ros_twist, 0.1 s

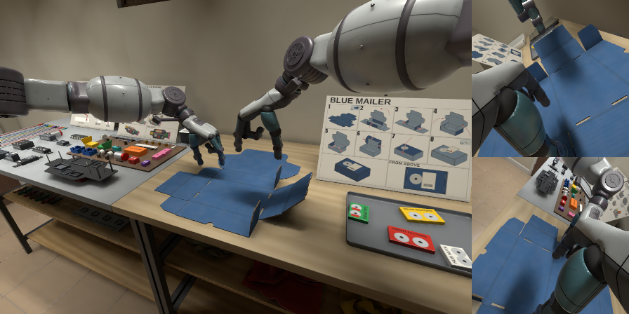R 658 -80 1026, -1 -1 -100, 11 99 -1, 68, tips 21 -3 154, 22 116 156, 8 54 93. L 741 124 918, 0 -17 -99, 2 98 -17, 47, tips 22 -11 154, 22 -104 155, 9 -54 92. Base. Camera 116 -264 1279, 82 38 -43, 40 -92 -4

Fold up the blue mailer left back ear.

right_twist: {linear: {x: 0.008, y: 0.110, z: -0.197}, angular: {x: 0.08, y: -0.04, z: -0.33}}
right_gripper: {position: 0.064}
right_thumb: {thumb_x: 0.000, thumb_y: 0.000, thumb_z: 0.000}
right_index: {index_x: 0.000, index_y: 0.000, index_z: 0.000}
right_middle: {middle_x: 0.000, middle_y: 0.000, middle_z: 0.000}
left_twist: {linear: {x: 0.044, y: 0.063, z: -0.006}, angular: {x: -0.14, y: -0.06, z: 0.00}}
left_gripper: {position: 0.047}
left_thumb: {thumb_x: 0.000, thumb_y: 0.000, thumb_z: 0.000}
left_index: {index_x: 0.000, index_y: 0.000, index_z: 0.000}
left_middle: {middle_x: 0.000, middle_y: 0.000, middle_z: 0.000}
cmd_vel: {linear: {x: 0.000, y: 0.000}, angular: {z: 0.00}}
